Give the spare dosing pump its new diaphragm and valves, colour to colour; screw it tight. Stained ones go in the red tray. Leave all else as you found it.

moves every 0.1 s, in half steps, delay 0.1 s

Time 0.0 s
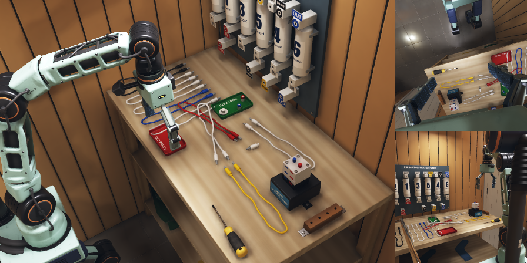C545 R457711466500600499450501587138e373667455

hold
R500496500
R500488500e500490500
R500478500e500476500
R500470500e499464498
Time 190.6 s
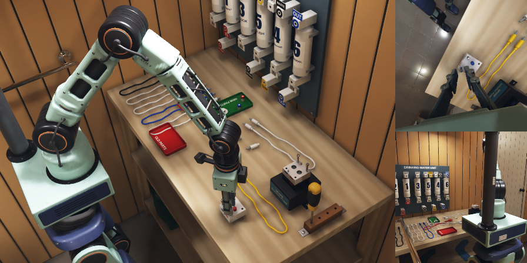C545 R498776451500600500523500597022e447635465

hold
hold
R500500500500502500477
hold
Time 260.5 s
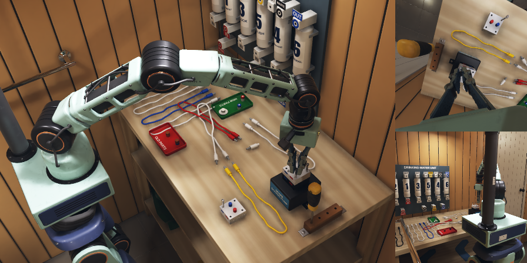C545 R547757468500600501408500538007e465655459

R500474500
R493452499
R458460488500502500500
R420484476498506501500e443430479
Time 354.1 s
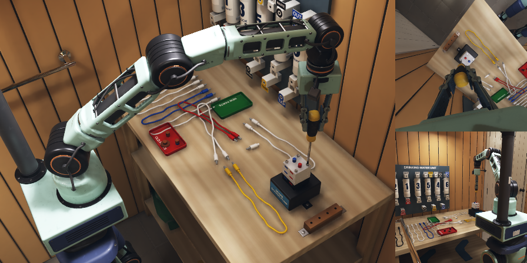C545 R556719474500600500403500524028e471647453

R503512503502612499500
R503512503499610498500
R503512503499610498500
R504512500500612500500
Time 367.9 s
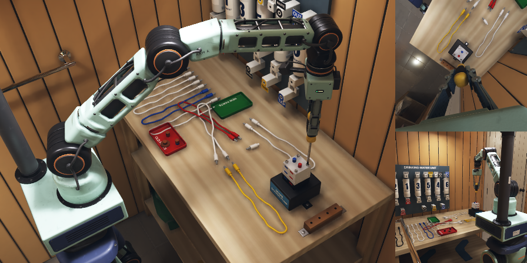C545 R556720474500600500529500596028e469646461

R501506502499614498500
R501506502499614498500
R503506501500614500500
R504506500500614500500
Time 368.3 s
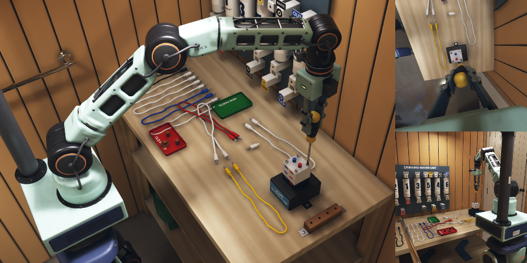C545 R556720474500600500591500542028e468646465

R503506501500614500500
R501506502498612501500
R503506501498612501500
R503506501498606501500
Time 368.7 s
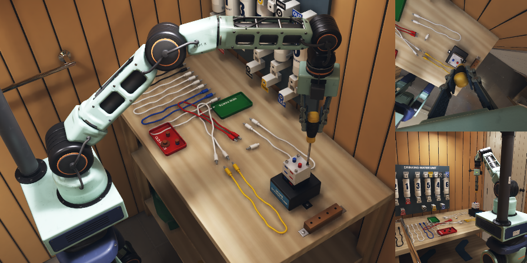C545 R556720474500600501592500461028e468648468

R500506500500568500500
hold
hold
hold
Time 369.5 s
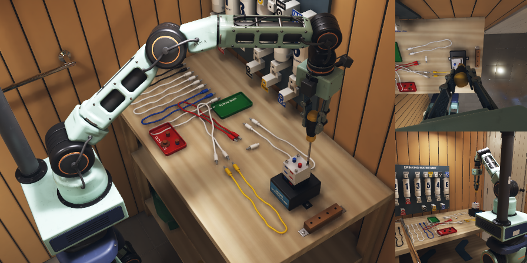C545 R556718474500600500574500432028e468647469

R500498500500392500500
R500500500500392500500
R500500500500390500500
R498498501500390500500
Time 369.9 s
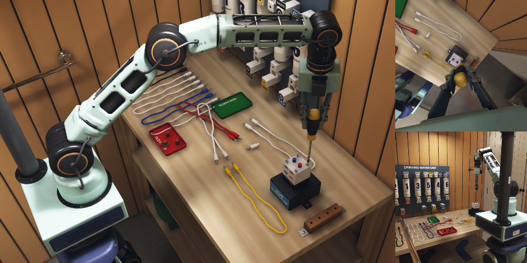C545 R556718474500600500600500506028e468646466

R498500501502390499500
R499500498502390499500
R499498498500390500500
R500498500500390500500
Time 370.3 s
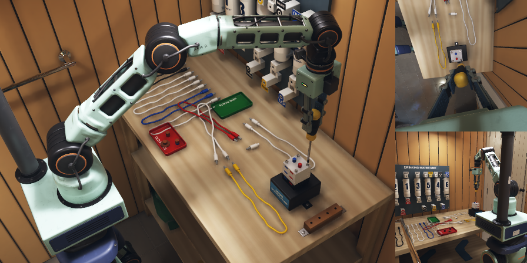C545 R556718474500600500563500578028e468645462

R500500500500388500500
R500500500500388500500
R502500499500390500500
R500500500502392499500
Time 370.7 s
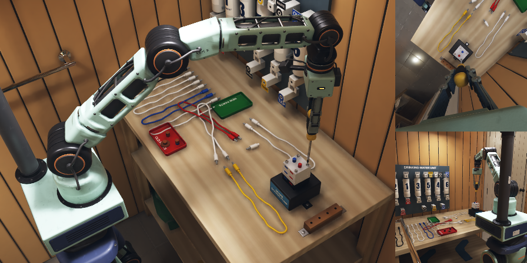C545 R556718474500600500484500599028e469646459

R500500500502390499500
R500498500499388498500
R500500500499390498500
R500500500500388500500
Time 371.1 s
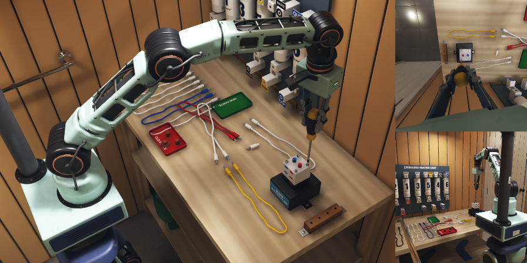C545 R556718474500600500423500563028e469645456

R500500500500388500500
R502502499500392500500
R501502502500392500500
R500504500500396500500
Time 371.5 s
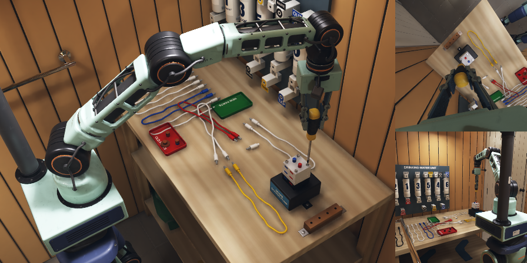C545 R556718474500600500401500485028e470646452

R500510500500434500500
R500516500500484500500
R501512502500544500500
R500508500500588500500
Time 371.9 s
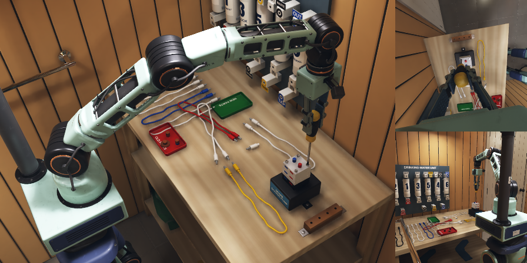C545 R556720474500600500417500445028e471646451

R500508500500608500500
R501506502500612500500
R501506502500612500500
R503506501500612500500
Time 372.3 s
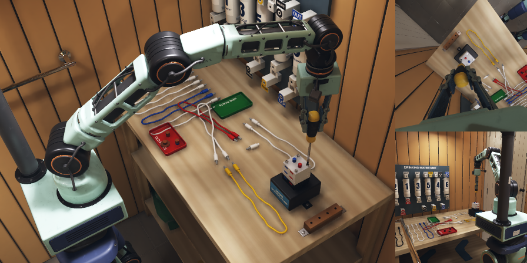C545 R556720474500600500402500520028e470646454

R503506501500614500500
R503506501500614500500
R503506501500614500500
R503506501500612500500
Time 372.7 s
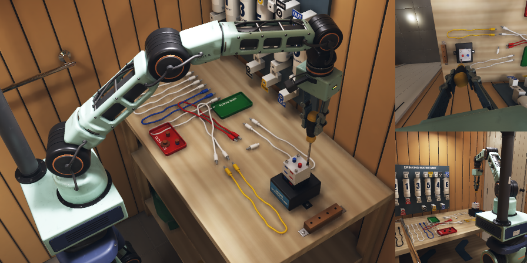C545 R556720474500600500449500586028e470646458

R503506501500612500500
R501506502499610498500
R501506502499614498500
R503506501500616500500
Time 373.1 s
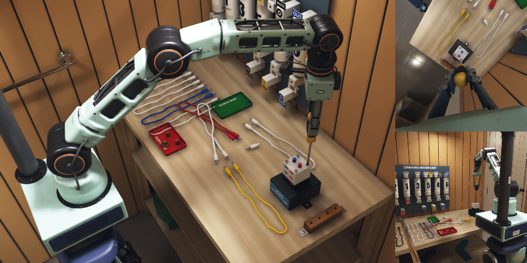C545 R556720474500600500530500595028e469646462

R504506500500612500500
R503506501500612500500
R503506501497612499500
R503506501497614499500
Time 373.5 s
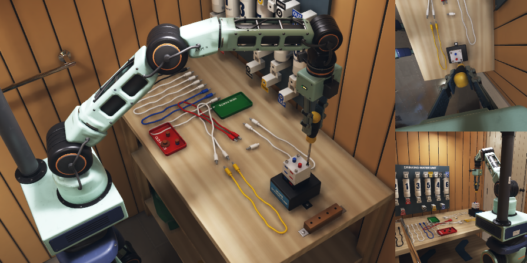C545 R556720474499600501586500551028e469647464

R503506501498612501500
R502506499500612500500
R502506499499612498500
R501506502497606499500
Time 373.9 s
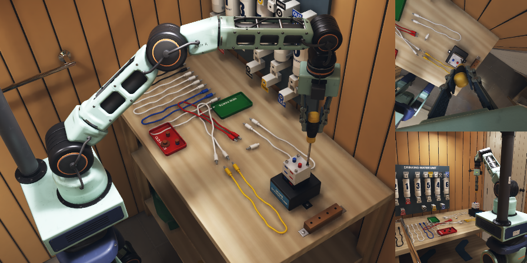C545 R556720474500600501592501460028e468648469

R503506501498566501500
hold
hold
R500506500499502498500
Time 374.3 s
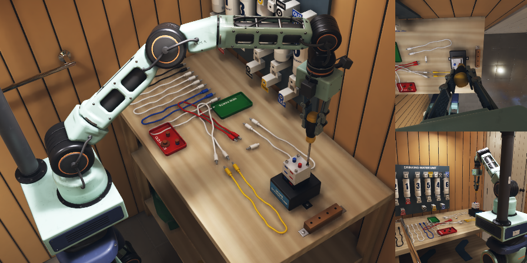C545 R556720474500600501570501428028e468648470

hold
R503506501
hold
R502504499
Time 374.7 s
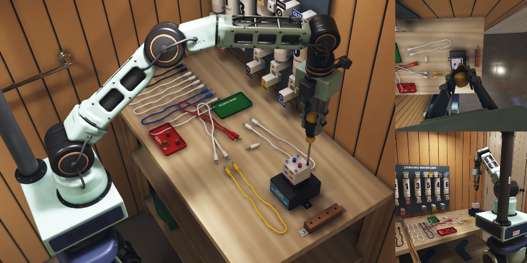C545 R556720474500600500569500428028e468648470

R502494499
R502484499500492500500
R500484500499454498500
R498494501499412498500
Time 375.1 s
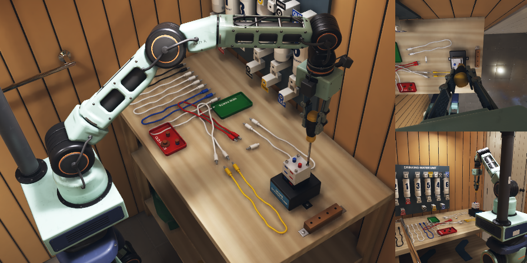C545 R556718474500600500574500433028e468647469

R498498501500394500500
R500500500500392500500
R500500500500390500500
R497500499500390500500
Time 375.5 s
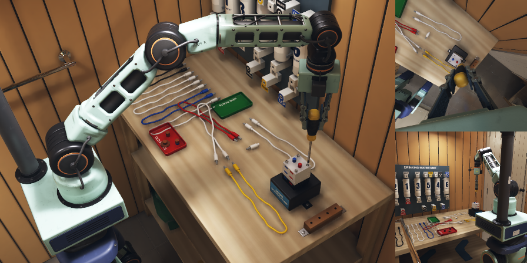C545 R556718474500600500600500495028e468647467

R500498500500388500500
R499500498500390500500
R500500500502390499500
R500500500502390499500
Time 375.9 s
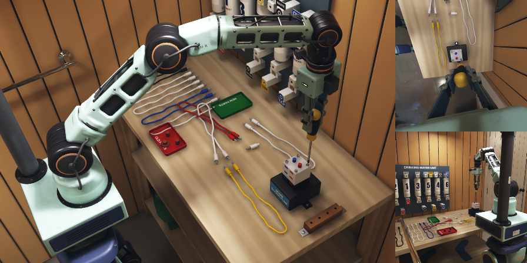C545 R556718474500600500563500578028e468646462

R500498500500390500500
R500498500500388500500
R500500500500390500500
R499500498500388500500
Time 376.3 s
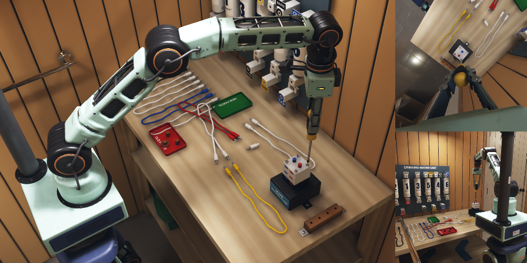C545 R556718474500600500484500599028e469645459

R501500497499390498500
R500500500502388499500
R501500502500392500500
R501500502500392500500
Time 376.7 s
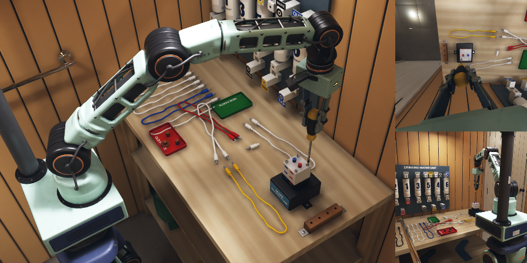C545 R556718474500600500416500555028e470646455

R501500502500388500500
R500500500502390499500
R500502500502392499500
R500504500499396498500
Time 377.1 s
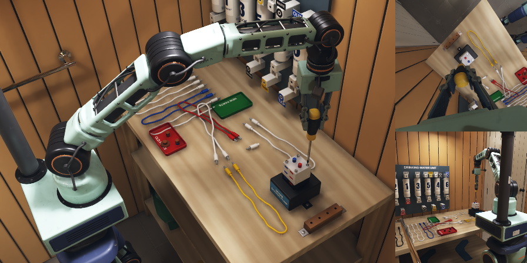C545 R556718474500600500403500475028e470646452

R501512502500434500500
R500516500500484500500
R500512500500542500500
R500508500500588500500
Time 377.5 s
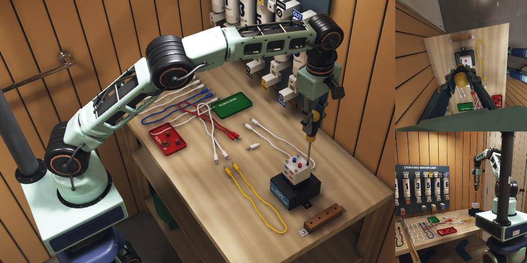C545 R556720474500600500419500441028e471646451

R501506502500608500500
R501506502500612500500
R501506502500612500500
R503506501500612500500
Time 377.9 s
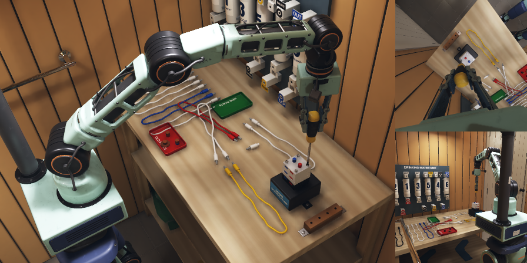C545 R556720474500600500402500520028e470645455

R503506501500614500500
R503506501500614500500
R503506501500612500500
R503506501500614500500
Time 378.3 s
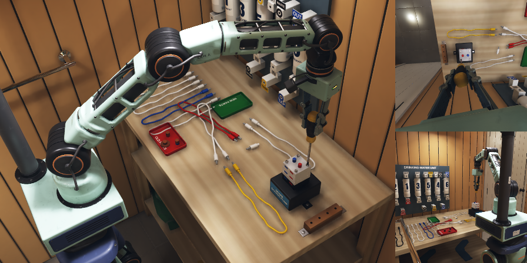C545 R556720474500600500450500586028e469646458

R501506502500612500500
R501506502500614500500
R503506501500614500500
R503506501500614500500
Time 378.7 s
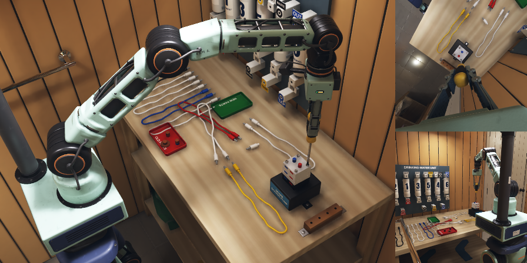C545 R556720474500600500531500595028e469646462

R503506501499610498500
R501506502499612498500
R503506501500612500500
R503506501500614500500
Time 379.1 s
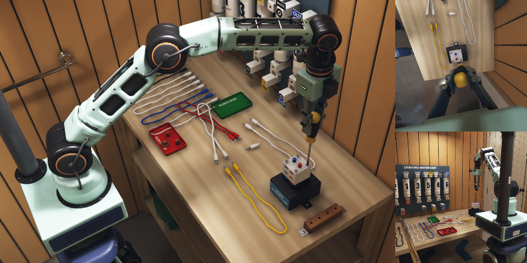C545 R556720474500600501591500542028e469647465

R503506501498614501500
R503506501498612501500
R503506501498610501500
R501506502497606499500
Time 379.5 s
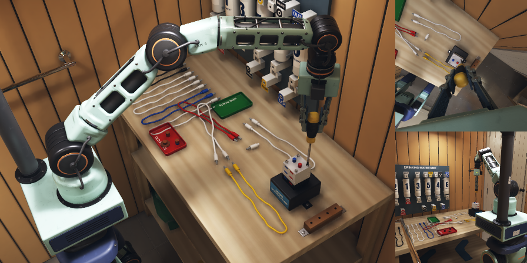C545 R556720474499600501592501460028e469648469

R501506502499566498500
R502506499499526498500
hold
hold
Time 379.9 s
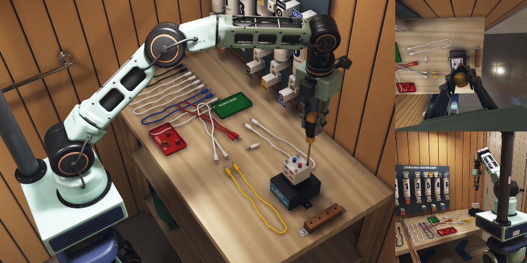C545 R556720474500600500569500428028e468648470

R503480501
R496458502499498498500
R471460508500484500500
R444484516500470500500
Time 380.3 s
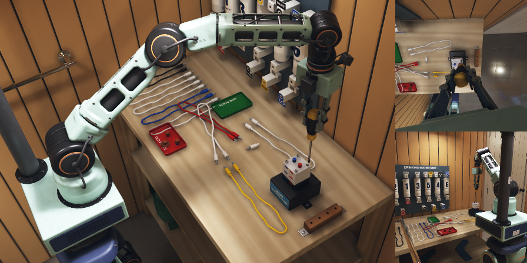C545 R555715474501600500571500429028e465645470

R433498521500466500500
R438500518498460501500
R461500511498436501500
R486500504501410502500
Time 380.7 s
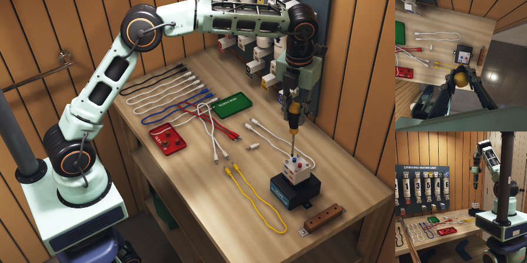C545 R542714478501600500589499454028e453634471

R499500498501398502500
R503500497500398500500
R500498500500398500500
R500498500500396500500
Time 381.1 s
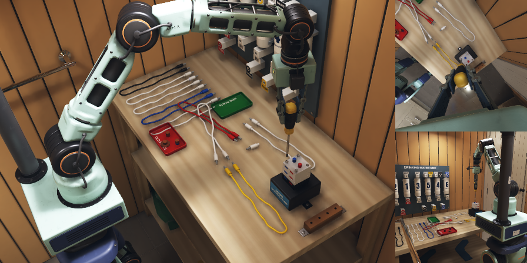C545 R541714478500600500596500528028e454634467

R502500499502396499500
R501500497502398499500
R499498498500398500500
R500498500500396500500
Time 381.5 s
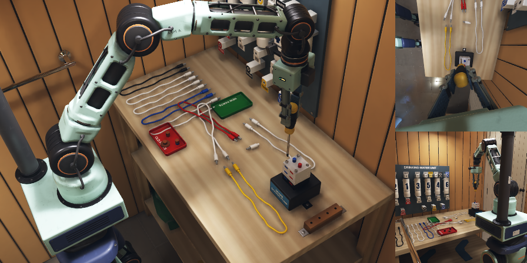C545 R541714477500600500549500587028e455633463

R500500500500396500500
R500500500500398500500
R500500500500398500500
R500500500500396500500
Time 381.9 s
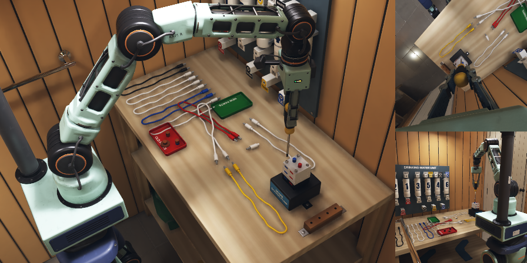C545 R541714478500600500482500598028e456633460

R502500499502396499500
R502500499502398499500
R500500500500396500500
R500500500500396500500
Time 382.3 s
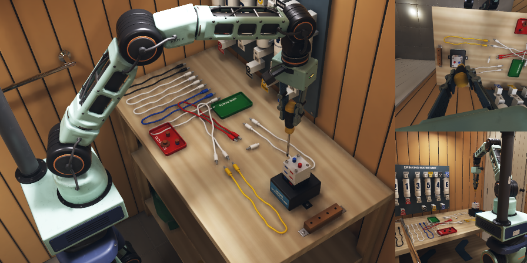C545 R542714477500600500418500557028e457633456

R501500502500396500500
R500502500500398500500
R500504500500396500500e504502474
R500504500502396499500
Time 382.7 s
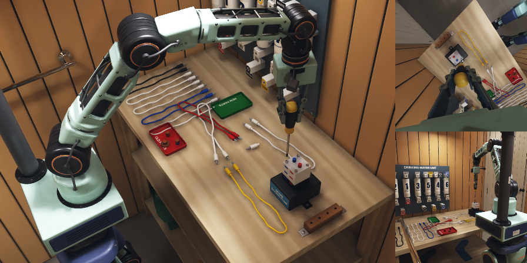C545 R542714478500600500402500482028e458634452

R501502502502396499500
R499502503502396499500
R499504503500396500500
R500504500500404500500
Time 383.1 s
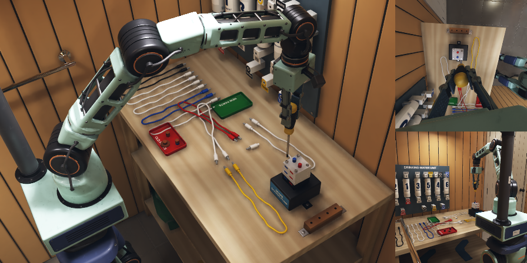C545 R542715478500600500451500413028e460635446

R500502500500442500500
R500500500500478500500
hold
hold
